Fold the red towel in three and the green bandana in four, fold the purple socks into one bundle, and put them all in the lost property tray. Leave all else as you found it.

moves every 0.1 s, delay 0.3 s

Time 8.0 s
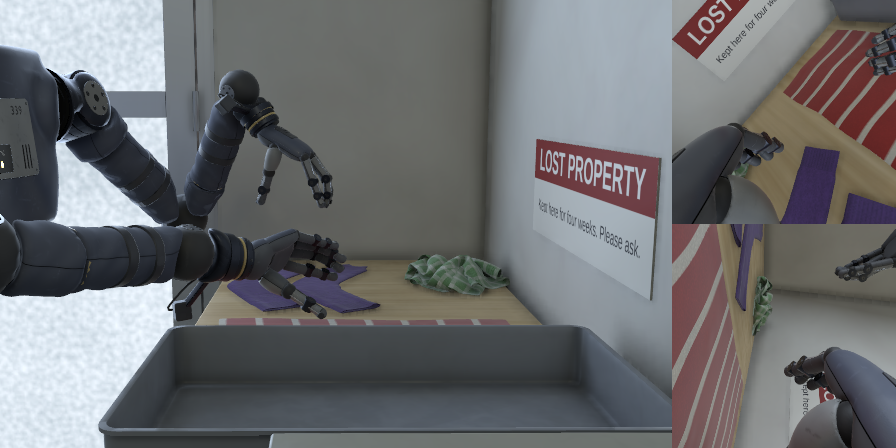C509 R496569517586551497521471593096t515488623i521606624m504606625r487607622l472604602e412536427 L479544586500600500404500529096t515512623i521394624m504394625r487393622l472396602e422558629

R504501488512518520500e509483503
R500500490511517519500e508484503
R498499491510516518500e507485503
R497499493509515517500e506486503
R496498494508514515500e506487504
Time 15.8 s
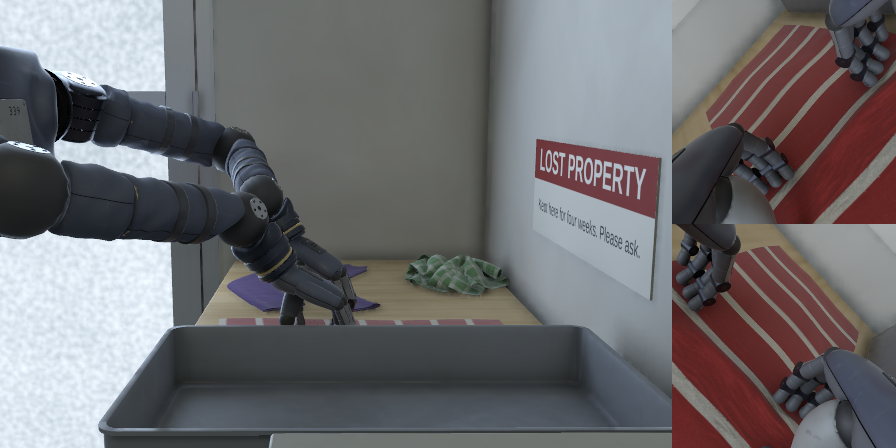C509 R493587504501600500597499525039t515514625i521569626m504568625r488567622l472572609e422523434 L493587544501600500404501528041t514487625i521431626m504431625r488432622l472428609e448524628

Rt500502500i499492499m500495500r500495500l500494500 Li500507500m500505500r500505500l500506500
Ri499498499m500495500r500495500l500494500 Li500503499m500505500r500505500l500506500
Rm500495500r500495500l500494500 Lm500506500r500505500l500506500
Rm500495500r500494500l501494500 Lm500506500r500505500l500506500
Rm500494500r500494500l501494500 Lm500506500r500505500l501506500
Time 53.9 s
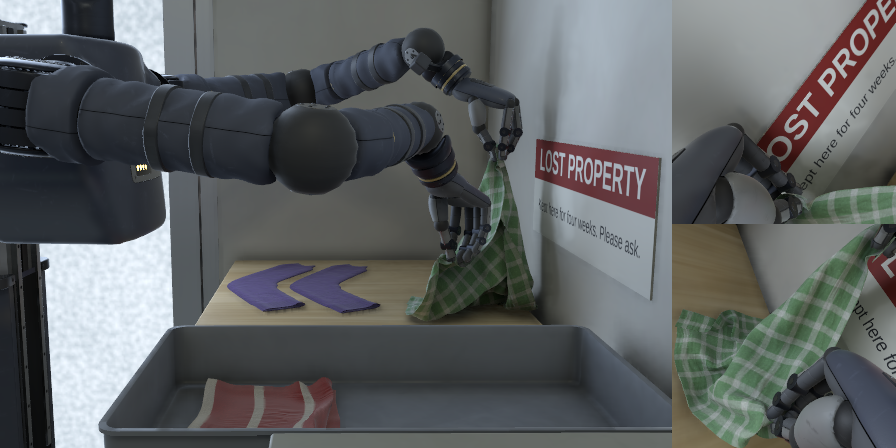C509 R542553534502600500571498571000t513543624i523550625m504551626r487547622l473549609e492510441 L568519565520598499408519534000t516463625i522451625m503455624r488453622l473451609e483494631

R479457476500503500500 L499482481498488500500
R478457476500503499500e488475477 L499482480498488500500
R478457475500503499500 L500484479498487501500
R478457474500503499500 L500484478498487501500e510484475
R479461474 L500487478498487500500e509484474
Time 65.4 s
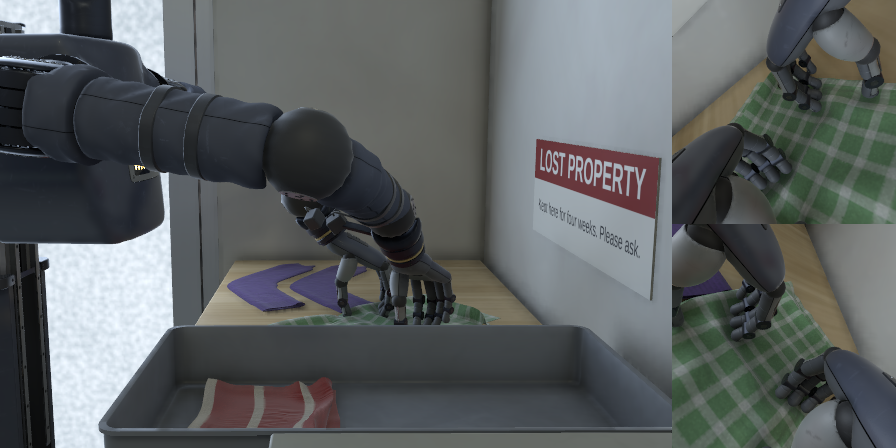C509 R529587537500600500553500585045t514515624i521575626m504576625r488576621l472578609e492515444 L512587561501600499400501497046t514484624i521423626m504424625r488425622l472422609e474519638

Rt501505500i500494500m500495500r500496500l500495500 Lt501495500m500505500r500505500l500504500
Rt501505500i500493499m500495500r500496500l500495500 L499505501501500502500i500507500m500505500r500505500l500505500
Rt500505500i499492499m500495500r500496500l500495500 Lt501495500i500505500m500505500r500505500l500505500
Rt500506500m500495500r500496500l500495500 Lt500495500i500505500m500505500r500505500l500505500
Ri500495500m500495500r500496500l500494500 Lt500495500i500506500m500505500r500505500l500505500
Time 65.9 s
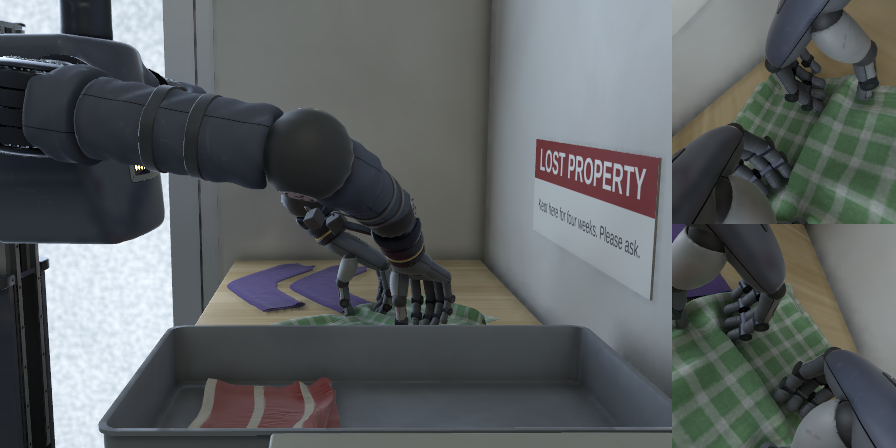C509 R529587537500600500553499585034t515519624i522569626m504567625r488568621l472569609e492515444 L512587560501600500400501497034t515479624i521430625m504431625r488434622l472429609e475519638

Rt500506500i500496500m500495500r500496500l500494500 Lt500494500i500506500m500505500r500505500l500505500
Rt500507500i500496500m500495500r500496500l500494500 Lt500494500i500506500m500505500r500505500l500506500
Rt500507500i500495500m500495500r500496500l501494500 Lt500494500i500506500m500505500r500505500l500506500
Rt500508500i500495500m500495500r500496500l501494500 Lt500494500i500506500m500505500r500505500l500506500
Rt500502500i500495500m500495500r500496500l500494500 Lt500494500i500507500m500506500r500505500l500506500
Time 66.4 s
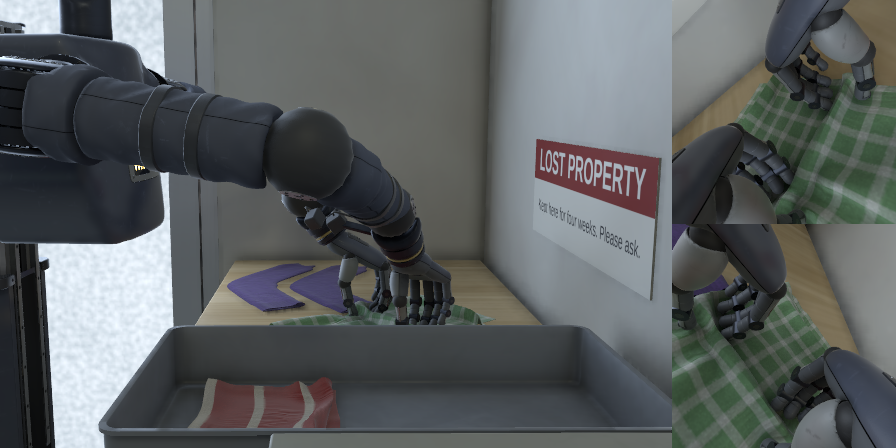C509 R529587536500600500553500585022t515522625i521559625m504560625r488561621l472560609e492515444 L512587560501600500400501497020t515473625i521437626m504438626r488442622l472438609e475519638

Ri500495500m500495500r500495500l500494500 Lt500494500i500507500m500506500r500505500l500506500
Ri500495500m500495500r500495500l500494500 Lt500494500m500506500r500505500l500506500
Ri500494500m500495500r500495500 Lt500493500i500501499m500506500r500505500l501506500
Ri500494499m500495500r500495500 Lt500493499m500506499
Rt501512498m500498499r500494500 Lt500491499m500501499
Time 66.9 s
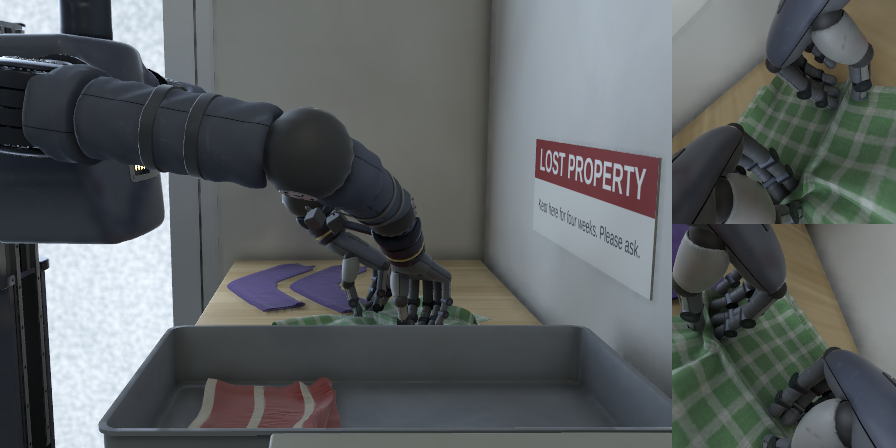C509 R529587537500600500553500585013t514525625i521553626m504553626r488555622l472552610e492515444 L512587560501600500400501497006t515465625i521444626m504446626r488449622l472446610e475519638

Rt502524494i499491496m500496497 Lt501490497i499506499m500502499
Rt504533489i498487494m500494496 Lt502480492i499512496m500505497
Rt504530488i498485493m501493496 Lt503471486i498517493m501509496
Rt503529488m501492496 Lt504469484i498518492m501510495
R501503498i497484492m501491496 L500503502t504469485
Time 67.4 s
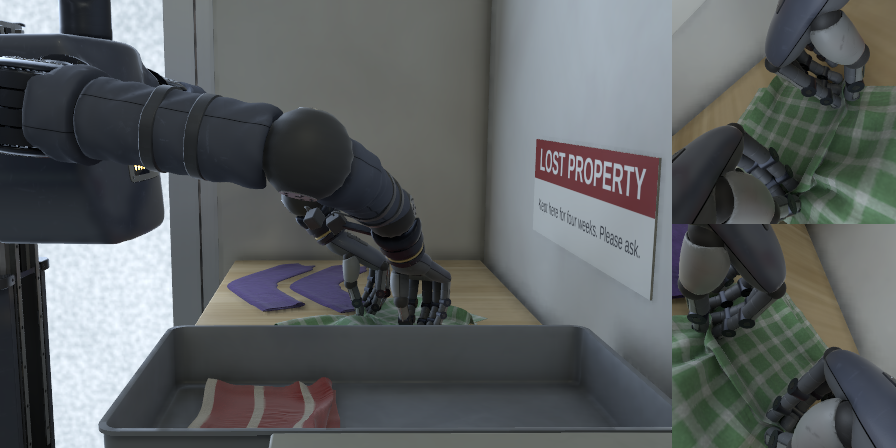C509 R529587537500600500553500585001t515532624i522548625m504549625r488547622l472548610e492515444 L512587560500600500400500497000t515461625i521446626m504448626r488453622l473451610e475519638

R502494498t504529488 L500494502
R502481498i498483492m501490496 L501481501500501501500i493513494
R503464498500501500500t504530488 L502465501
R502453497500502500500e501471494 L502453500501502500500i493513494e500475505
R504448494499503499500t503531487e499467493 L505448498500503499500e501472502
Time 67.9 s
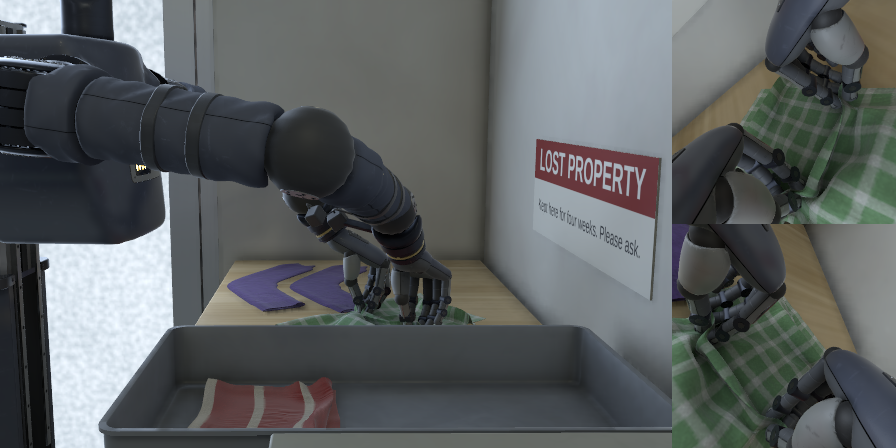C509 R529585537500600500553500585000t515534624i522549625m503548625r488547622l472548610e492514443 L512585561500600500400499497000t517458624i527450625m504449625r488453622l473451610e475518638

R506448492499504498500e497468492 L509448495500504498500t503472486i496516493
R508448489498506497500m503491495e496469492 L512449493499506497500i498518492
R509449486498507496500e494469490 L514449490498507496500
R510450483498507495500e493471490 L516450488498507495500
R511453479498508495500e491472489 L517453484498508495500
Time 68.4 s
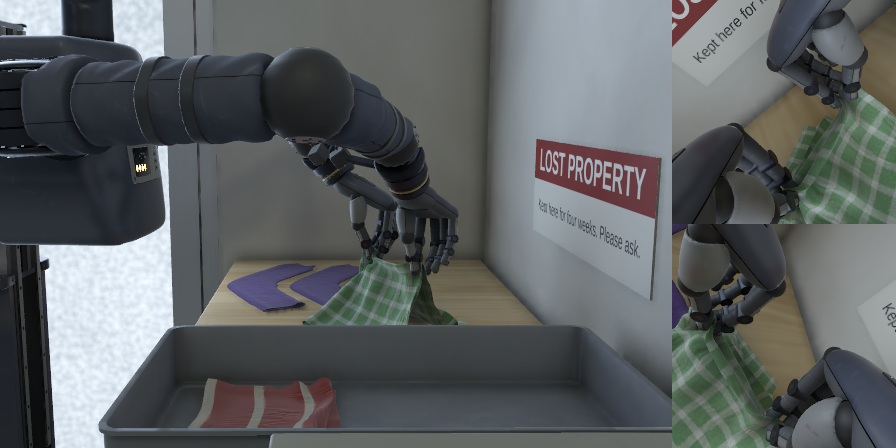C509 R532557533503600499559499581000t515535624i522550625m503547626r488547621l472548610e492497439 L516557559502600499400502504000t516457624i518445626m504450625r488453622l473451610e474504640

R512457474498509495500 L520457478498509494500
R513462468498510494500 L522462471498510493500
R514468462498511492500 L523468465498511492500
R515474457498512491500 L524474461499512492500
R515480454498512492500e482490475 L524479458499512491500
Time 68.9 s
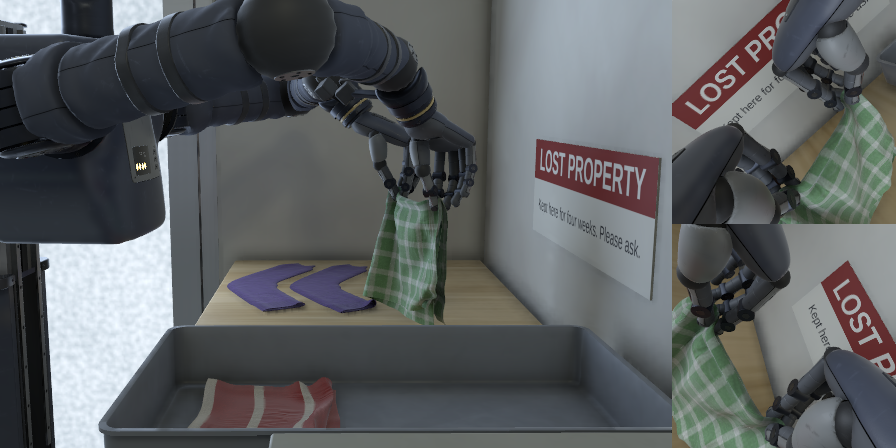C509 R538534523511599495570496571000t515535624i522550625m505548626r488547621l472548610e488485433 L525534550511599495402512518000t517456624i523445626m504449625r488453622l473451610e477496637

R514484453498512492500e481492475 L524484455498512491500
R514488451499511492500e481497475 L523488454498511492500
R513491450499510493500 L521491453499510492500
R513494449499508494500 L520495451500509493500e519497463
R512497449500507495500 L519498450500507494500e518498459
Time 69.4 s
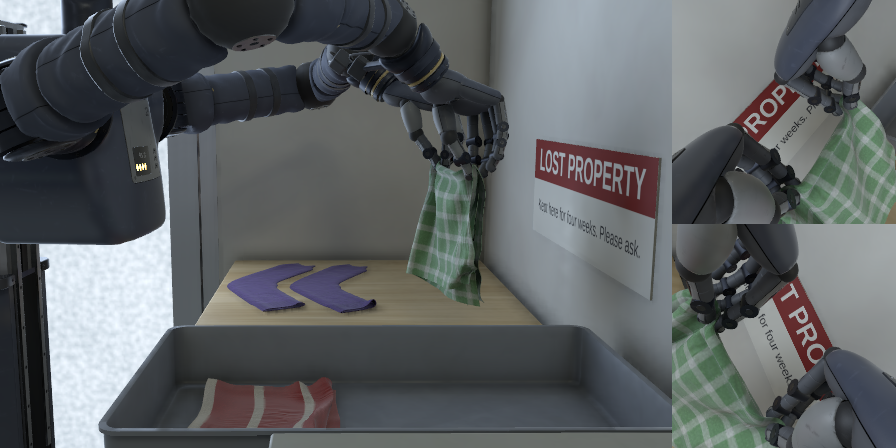C509 R546522498525596488583486555000t515535624i522549625m505548626r488547621l472548610e478478420 L539522528524596489412526538000t517456624i523445627m504449625r488453622l473451610e489492624

R512500449500507495500 L519500449500506494500e516500458
R512501449500506495500 L517503449500506495500
R511502449500506495500 L517503449500506495500
R511502449500506495500 L517503449500506494500
R511502448501506495500e480509484 L517503449500506494500e506504455
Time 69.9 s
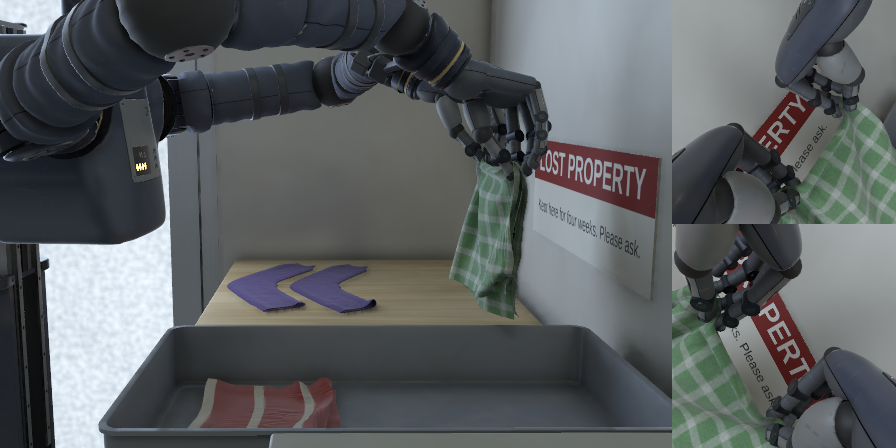C509 R554520471533593483588477542000t515535624i522549625m505548626r488547621l472548610e467481406 L550519500532593485422535551000t517455624i523445627m504449625r488453622l473451610e499491602

R511503449501506495500e481507486 L516505450500506495500e503504454
R510509454500506495500 L515510455500506495500e500506459
R509516461500506496500 L513517461500505495500
R506525475 L509527476499503497500
R502531489 L504533491
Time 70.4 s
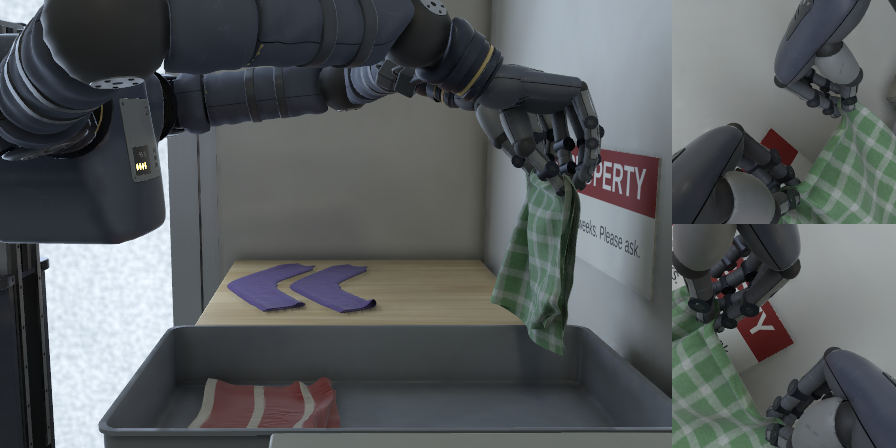C509 R561522440540590480589467531000t515535624i522549625m505548626r488547621l472548610e455489395 L560521470539590481432542561000t517455624i523445627m504449625r488453622l473451610e503493573

R500530499 L502531499
R500523502 L500524501500500499500
R499513501 L499514501
R499504500
hold
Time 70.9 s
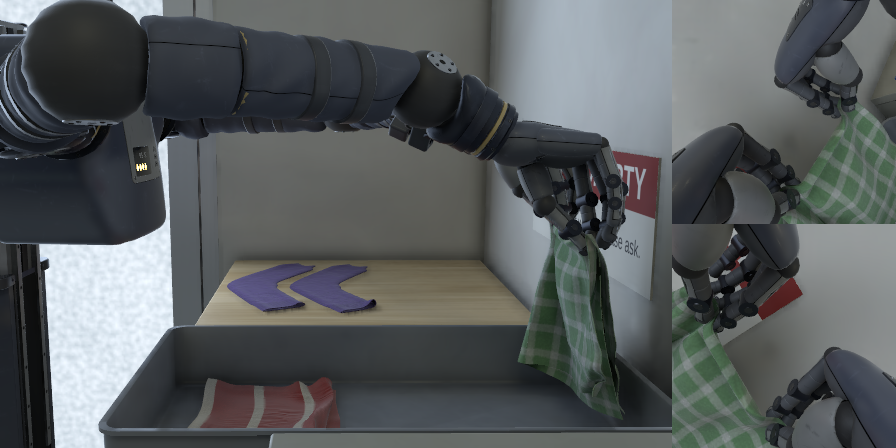C509 R563536434541589479590466528000t515535624i522549625m505548626r488547621l472548610e454495393 L563536464541589480435544562000t517455624i523445627m504449625r488453622l473451610e503503566

hold
hold
hold
hold
hold
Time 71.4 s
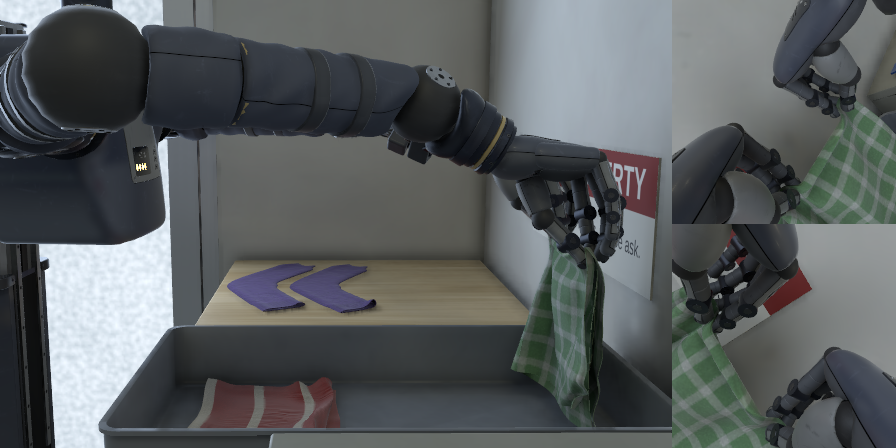C509 R563537434541589479590466528000t515535624i522549625m505548626r488547621l472548610e454496393 L563537464541589480436544562000t517455624i523445627m504449625r488453622l473451610e503504566

hold
R500515500499500499500e500499500 L500516501e500507500
R498530500e501510499 L499531500499500500500e500516500
R488533500 L489534500
R475529500 L476528500
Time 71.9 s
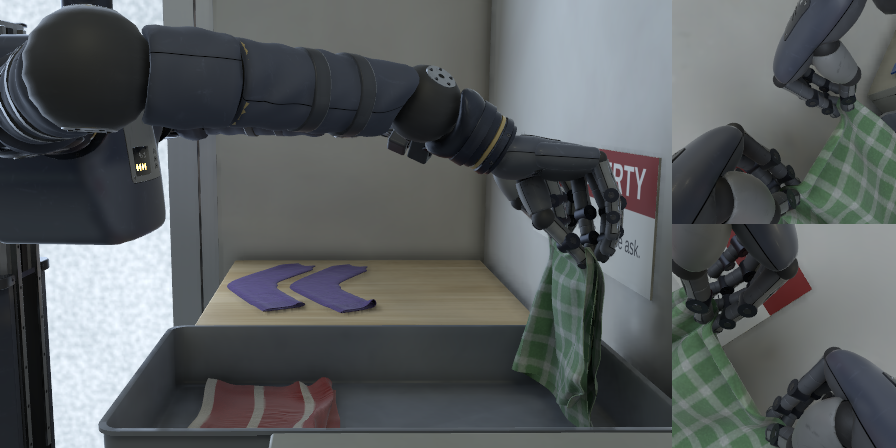C509 R563538434541589479590465528000t515535624i522549625m505548626r488547621l472548610e454496393 L563537464541589480436544562000t517455624i523445627m504449625r488453622l473451610e503504566

R464520500 L463520501
R458514501 L457514501
R456512501 L456512501e499510506
R457514500 L457514501
R459518500 L459517501
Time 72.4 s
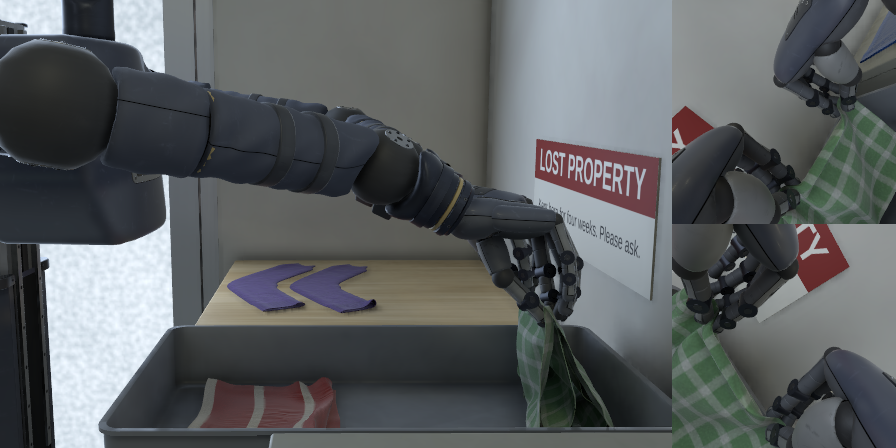C509 R548553434542588478589465528000t515535624i522549625m505548626r488547621l472548610e444503388 L548553464541589479436545562000t517455624i523445627m504449625r488453622l473451610e502516570

R460521500 L461521501
R463524501 L463525501500500501500e495519497
R466528501500500501500 L465528500e494519494
R468531500 L468531500e493521495
R470532500500500501500 L470532500501500501500e492522495
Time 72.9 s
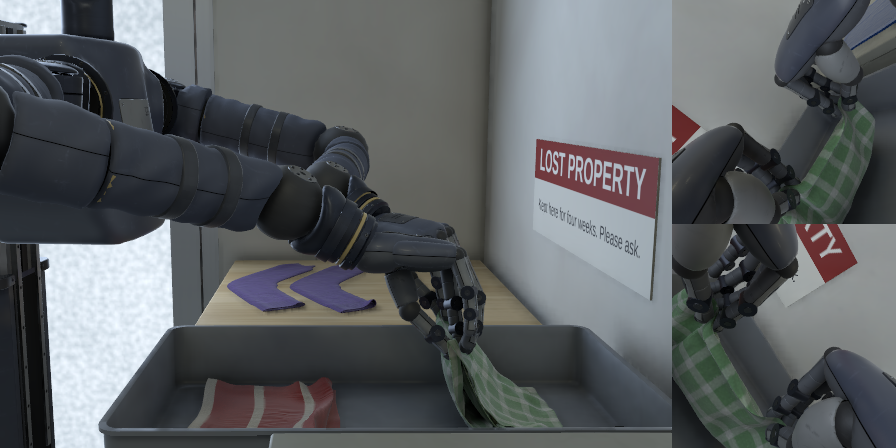C509 R528562434542588479589465528000t515535624i522549625m505548626r488547621l472548610e430506384 L528562464541589479435545562000t517455624i523445627m504449625r488453622l473451610e501522571

R473530500 L473529500e492520495
R477526500500500501500 L477526501500500501500e492518496
R482521500 L482522501e493515498
R487517501 L487517501e495511498
R494510500 L493509500
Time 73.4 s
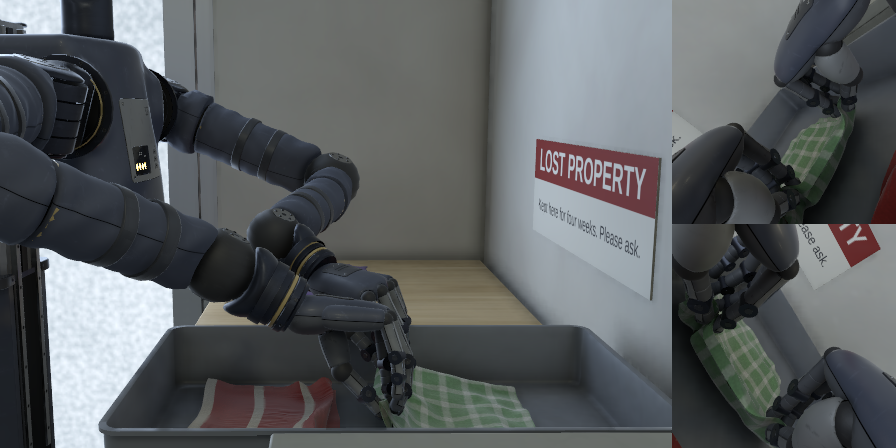C509 R512578434541589479590466528000t515535624i522549625m505548626r488547621l472548610e422508383 L512578464540589479435544562000t517455624i523445627m504449625r488453622l473451610e497533568

R498503500 L498503500
hold
R500500500
hold
Rt503529488i497483492m499492495r499501500l500502500 Lt501476487i497518492m500507496r500499500l499499500
Rt502514495i499500500m499505499r498512502l497511502 Lt500492495i498504497m500495499r499489502l497490502
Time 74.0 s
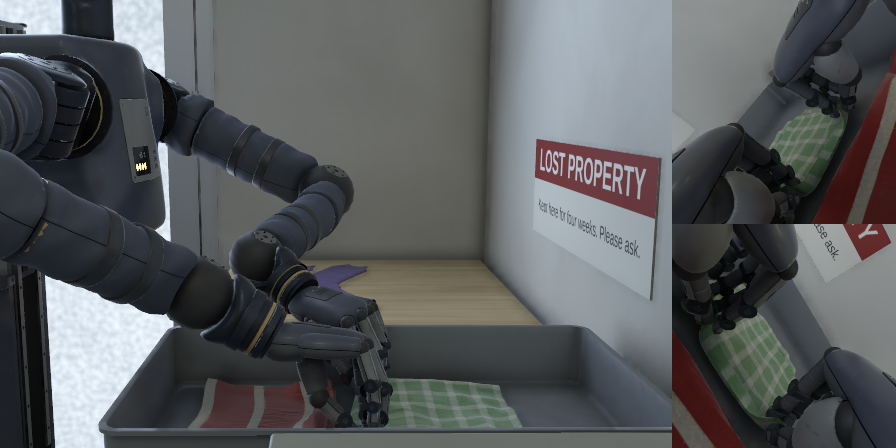C509 R507584434540589479590466528000t515535624i522550625m505548626r488547621l472548610e420509383 L507584464540589479435544562000t517455624i523445627m504449625r488453622l473451610e495538567

R500499500t500490500i500520501m499526502r498528502l497525502 L500499500t497519501i497484500m500477502r498470503l497476502
R500498500t500475501i500529501m500530501r499533500l500531500 Lt497535502i496475500m500473501r500469501l500469500
R500498500500500501500t499470501i499527499m501526498r501523499 L499498500500500501500t499534502i498479500r501481498
R498499500500500504500t500483500r502511498 L498498500500500504500i499485499m500487499
R495500500500500508500i499507499l502506498 L495500501500500508500t500513499i499493499r501495498l502494498
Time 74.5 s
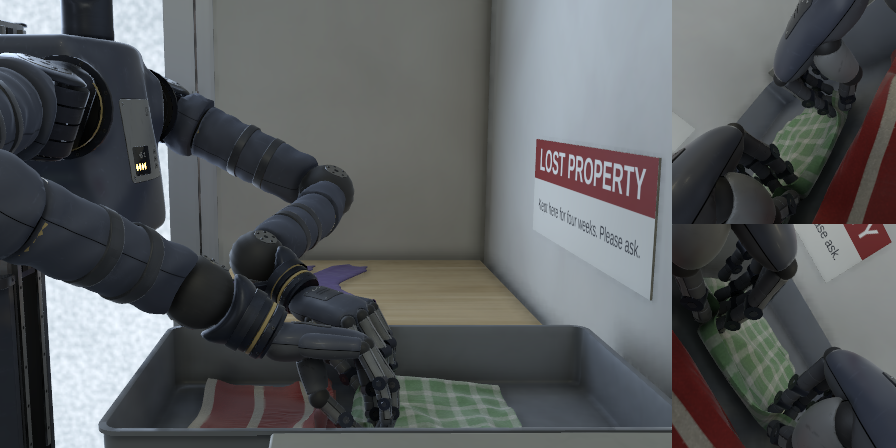C509 R507584434540589479590466528014t515533624i522560627m503564628r486566624l469567612e420509383 L507584464540589479435544562012t516463623i523437626m504435626r486432625l469434612e495538567

R489498500500500513500m500502500r501502499 L489500501500501513500t501511500r500495499l501496499
R485491501501500515500r500501500 L484493500501501515500t501509500
R487473501501500512500 L486475500501500512500t501507500e506486499
R492459500501500509500 L492458500501500509500t500499500e510475498
R498452500503500507500 L499451499503500507500t500496500e510470493
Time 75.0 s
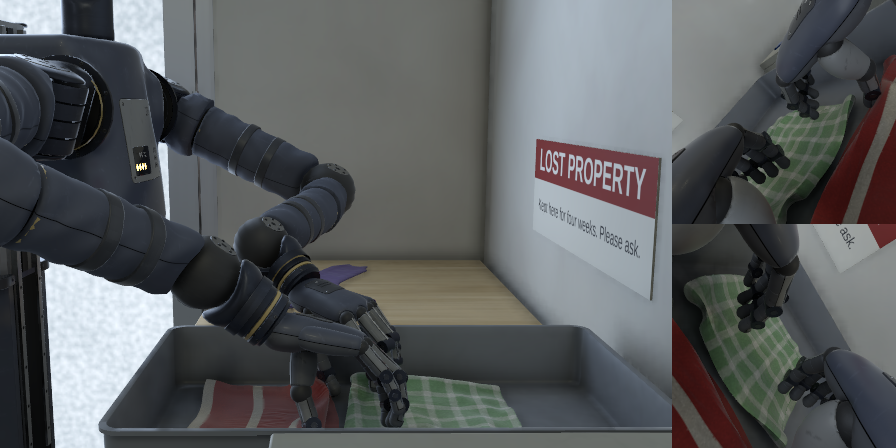C509 R502582434524595479594482528058t515510624i521583626m504584625r488584621l473586609e418507383 L503582464523595479428531562061t515492624i521417625m504417625r487416622l472414609e496537568

R504453500505499506500 L504452499505499505500e509469491
R506458500506499505500 L505457499505499504500e507471491
R505464500505499504500 L505464499505499504500e507465493
R503471500504500504500 L505470499504500503500e506463494
R502479500503500503500 L503477500502500502500e503476496
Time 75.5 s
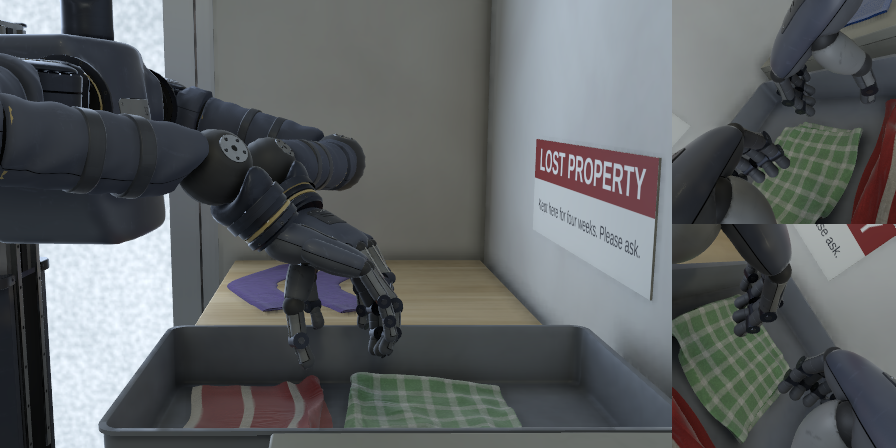C509 R501561434513598484596492528058t515510624i521583626m504584625r487584622l473586609e411504382 L501561464512598484425520563059t515491624i521416625m504417625r487416622l472414609e500525566

R501489501 L502489500501500501500e501490498
L501497500
hold
hold
R500500516 L500500514
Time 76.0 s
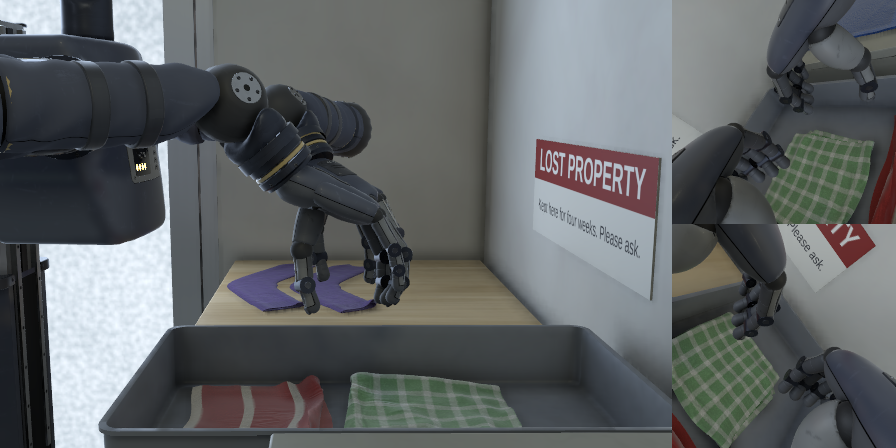C509 R502549434508599489596495528058t515510624i521583626m504584625r487584622l473586609e412503382 L503549464508599490424513564059t515490624i521416625m504417625r487416622l472414609e502512563

R501500533 L500500529
R502499548e542496504 L502499541
R502498554e552493507 L502499546
R501499556 L501499547
R501500555 L502500546
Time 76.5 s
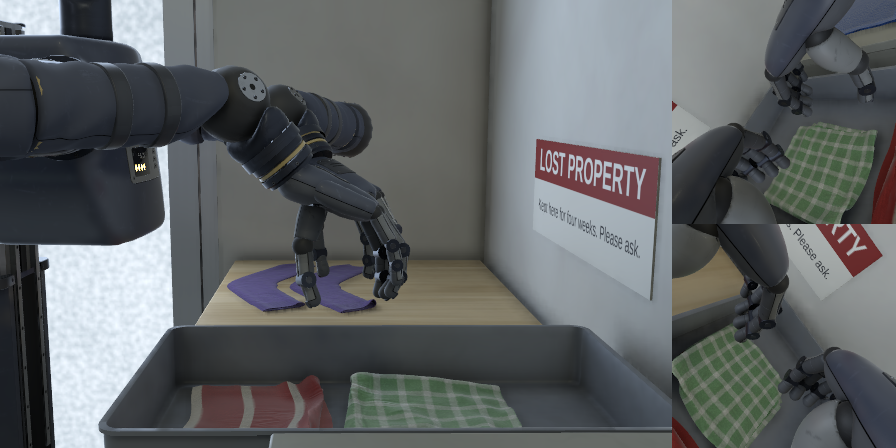C509 R503549443508599489596495528058t515510624i521583626m504584625r487584622l473586609e417503382 L503549472509599490424513563059t515490624i521416625m504417625r487416622l472414609e503512569

R502503555 L505501546e493497550
R505506554 L509504547
R506508548501503500500e558501537 L514506549501501501500
R506509541502505501500e547502535 L517509550502502502500
R506511536502506501500e540504535 L521511548502503501500
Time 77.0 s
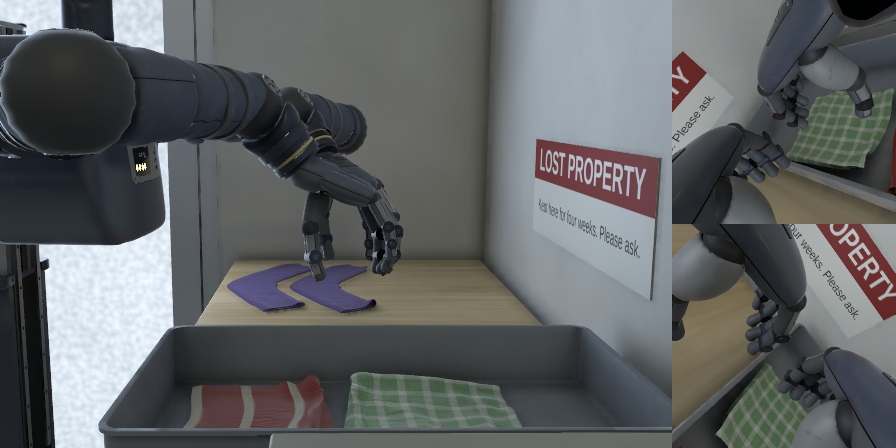C509 R503550473508599489596495528058t515510624i521583626m504584625r487584622l473586609e450500391 L505549497509599489424514563059t515490624i521416625m504417625r487416622l472414609e501513595

R506512532502507501500 L524513546502503501500
R508512530502507501500 L528514546502503501500
R509513529503506501500 L529516545502503502500
R508514529503506501500 L529516545502503502500
R508515528502507500500 L528515544502503501500e478496523
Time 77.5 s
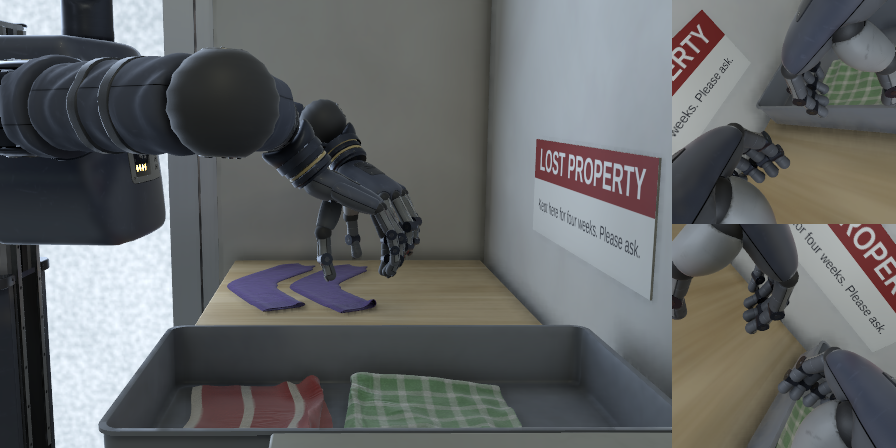C509 R507556494505599491598496518058t515510624i521583626m504584625r487584622l473586609e476502411 L515555524506599492427510567059t515490624i521416625m504417625r487416622l472414609e489513623

R509516528502507500500 L528515544502503500500e480495520
R509516528502507501500 L529515545502503501500
R509516528502507501500e513511531 L529516545502503501500
R509515528502506501500e511509532 L529516544502504501500
R509514527502506501500 L527515542503504501500
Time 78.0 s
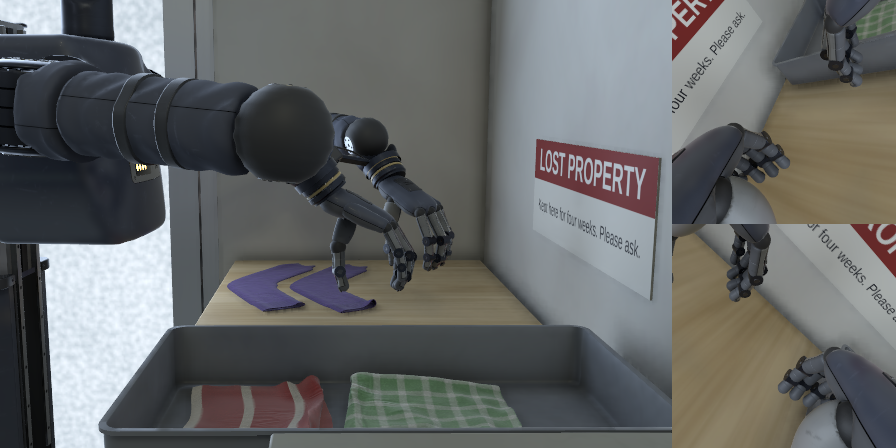C509 R512565511503600495600497504058t515510624i521583626m504584625r487584622l473586609e489511432 L532564551503600495431505572059t515490624i521416625m504417625r487416622l472414609e474512640

R508514526502506500500 L526513540
R507512522502505500500 L523512535502502500500
R506510519502504500500 L519511530502503500500
R505508515502504500500 L515508524
R503506512501503500500 L512506518501501500500
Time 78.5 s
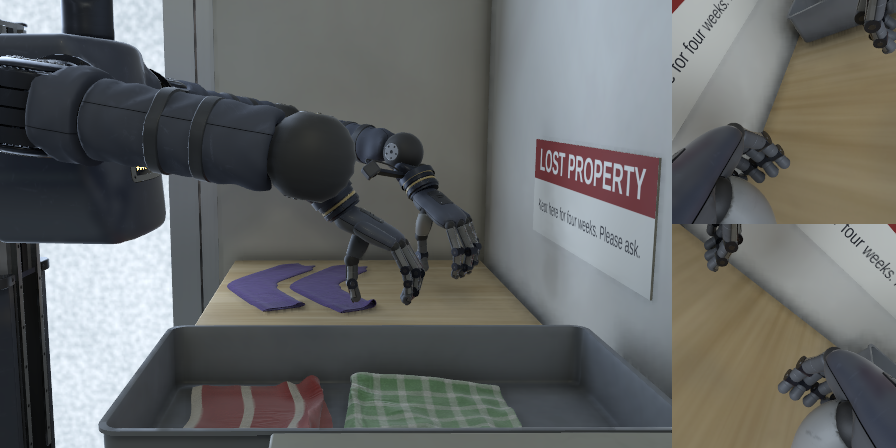C509 R516572525501600498600499493058t515510624i521583626m504584625r487584622l473586609e493515445 L546572572501600498434502575059t515490624i521416625m504417625r487416622l472414609e471512643

R501503506 L506503510
R500501502 L502500503
hold
hold
hold
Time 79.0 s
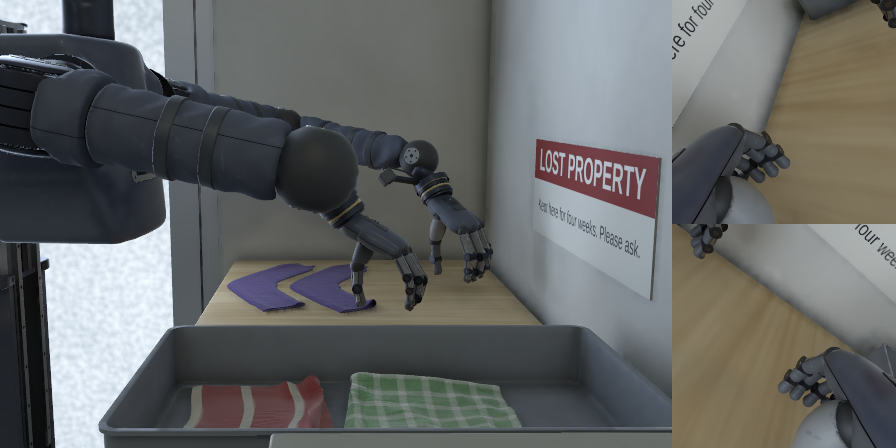C509 R518575531500600500599500488058t515510624i521583626m504584625r487584622l473586609e494519453 L552575582500600500437500577059t515490624i521416625m504417625r487416622l472414609e471514642

B498500507
B493500520
R499499501 L499500501 B488500535
L497499503500500500500 B485499547
B481499557
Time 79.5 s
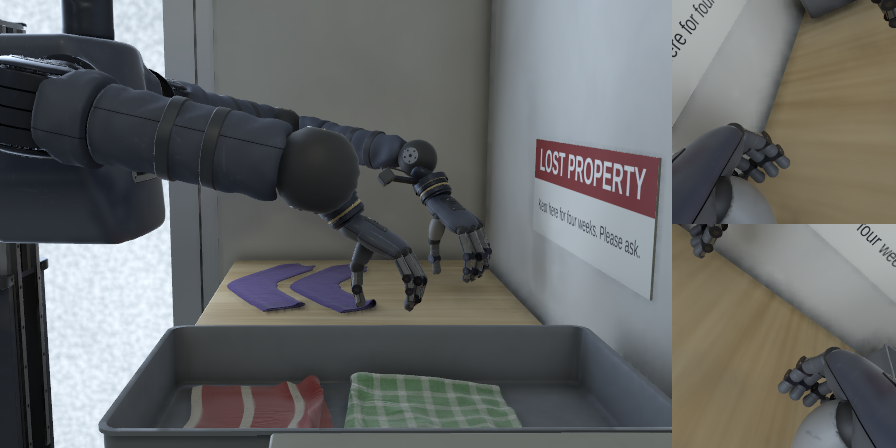C509 R518575533500600500599500490058t515510624i521583626m504584625r487584622l473586609e494519454 L551575584500600500435500576059t515490624i521416625m504417625r487416622l472414609e470514642

B478499564
R500500500 L499499500 B477499568
R499499500 B476498572
B476498573
B477498569
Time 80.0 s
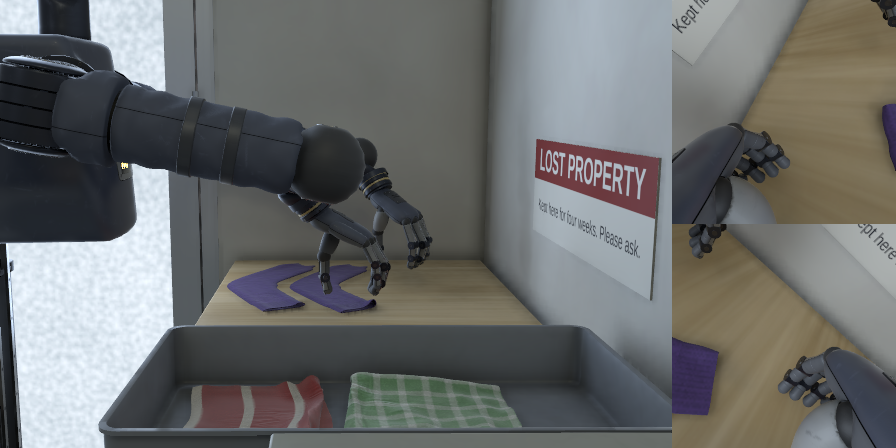C509 R501575560500600500599500513058t515510624i521583626m504584625r487584622l473586609e496519478 L521575617500600500420500559059t515490624i521416625m504417625r487416622l472414609e428514655

B479499562
B481499554
L502500498 B485499544
B490499533
B494500519
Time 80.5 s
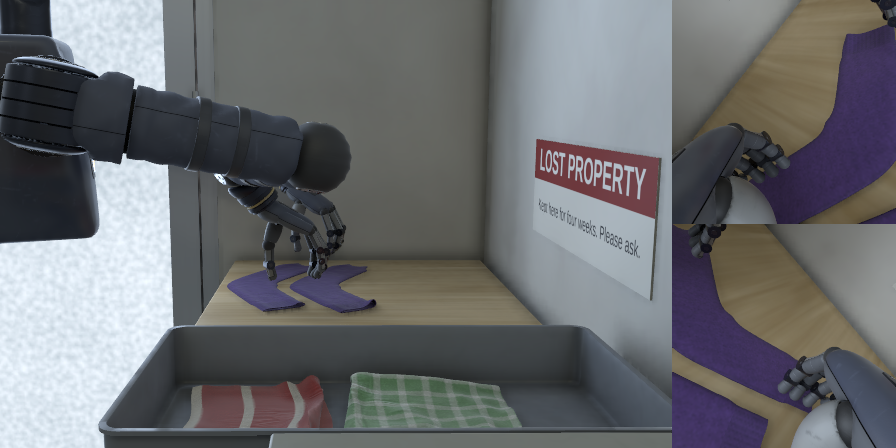C509 R476575583501600500593499537058t515510624i521583626m504584625r487584622l473586609e492519503 L481575643500600500407500537059t515490624i521416625m504417625r487416622l472414609e381514657

R503501499 L502501499
L503500498
hold
hold
hold
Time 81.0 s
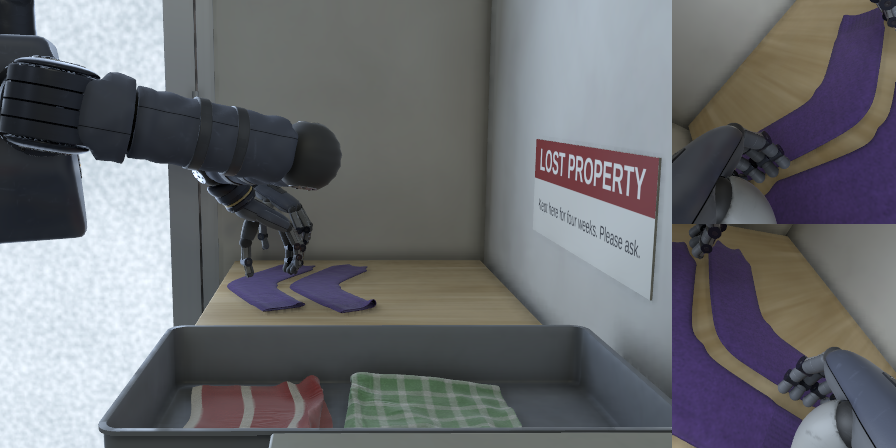C509 R469575588501600500590499543058t515510624i521583626m504584625r487584622l473586609e490519509 L470575648500600500405500531059t515490624i521416625m504417625r487416622l472414609e370514656

hold
hold
L500500500
hold
hold
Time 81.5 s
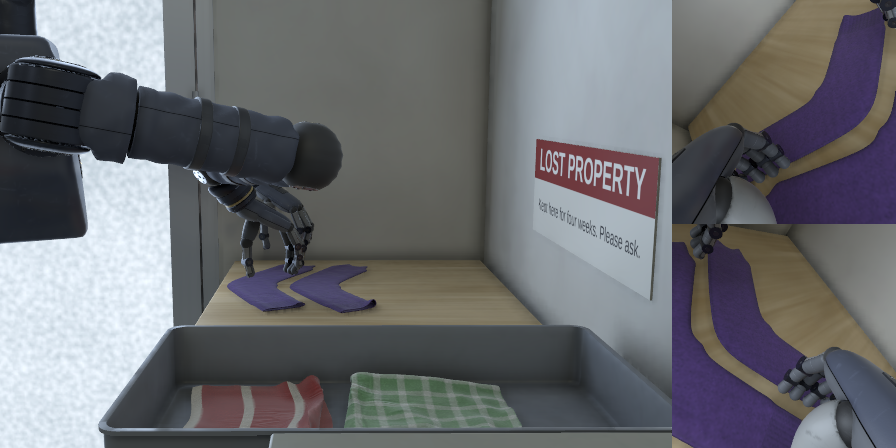C509 R469575588500600500590499543058t515510624i521583626m504584625r487584622l473586609e490519508 L471575648500600500405500531059t515490624i521416625m504417625r487416622l472414609e370514656

R500511500 L500511500
R500522500 L500522500
R500524500 L499524500
R500520501 L500520500
R499515500 L500516500
R499512499 L500512499
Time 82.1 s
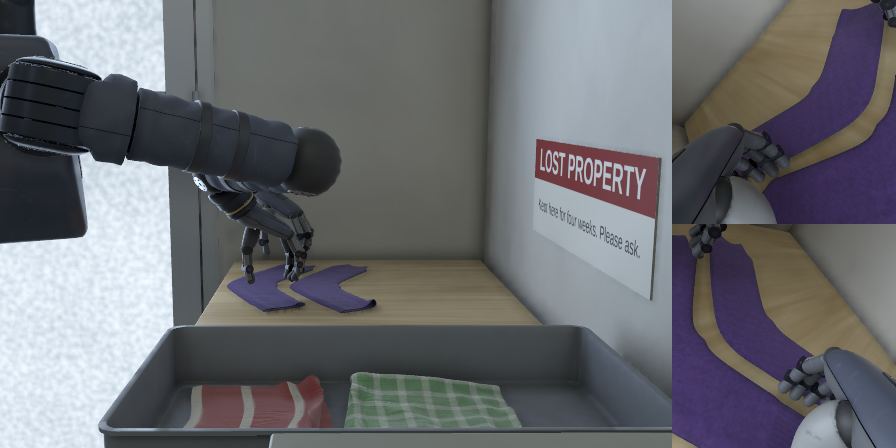C509 R469580588500600500590499543058t515510624i521583626m504584625r487584622l473586609e489522508 L470580648500600500405500531059t515490624i521416625m504417625r487416622l472414609e371516656

R500508500 L499507499
R500505500 L500504500
hold
Rt500501500i501501500 L499504500
Lm501499500
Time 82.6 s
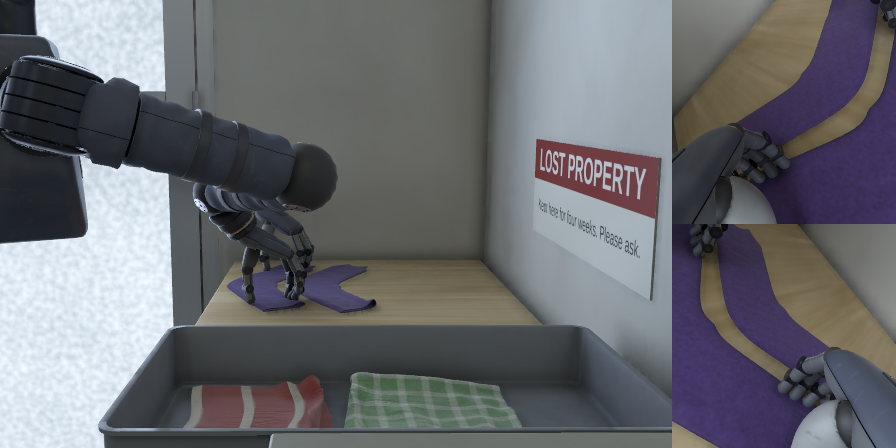C509 R469587588501600501590499543058t515510624i520583626m504583625r487584622l473586609e488527508 L470587648501600500405500531059t515490624i521417625m504417625r487416622l472414609e372520655

Lt500499500
Rt500505500i500496500m500496501r500496500l500494500 Lt500495500i500504500m500504500r500504500l500504500
Ri500495500m500495500r500495500 Lt500494500i500505500r500505500l500505500
Rt500505500r500495500l500494500 Li500505500r500505500l500504500
Rt500505500i500495500m500495500r500495500l500494500 L500504501t500495500i500505500m500504500r500505500l500504500
Ri500495500m500495500r500495500l500494500 Lt500495500i500505500m500504500r500505500l500504500
R501504500i500495500r500495500l500494500 Li500505500m500504500r500505500l500504500
